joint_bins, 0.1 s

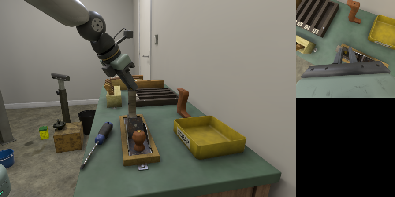R joints -26 8 5 111 -2 26 2, 515 281 152, 49 29 -82, 51 -86 0, 19. Torso joints 418. Camera 464 -307 287, 17 94 -30, 98 -18 0

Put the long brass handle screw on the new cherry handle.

127 128 127 128 126 128 130 44 128
